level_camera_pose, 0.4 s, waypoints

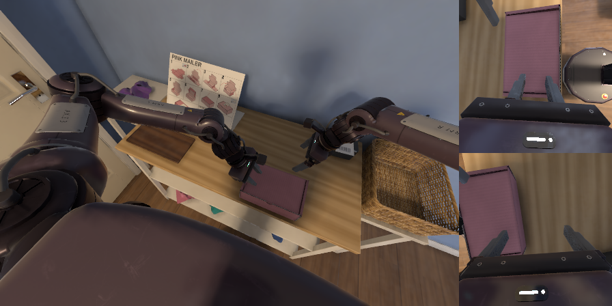R 273 558 365, -30 94 16, 45 -1 89, 110. L 96 570 285, 51 86 -5, -46 22 -86, 38. Base. Camera 699, 0 82 57, 100 0 0
R568640341470594516545499589110 L524643321551586495454522414038 B500500500

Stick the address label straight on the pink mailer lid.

R587635332475589539539473588060 L527638339517598493458500409000
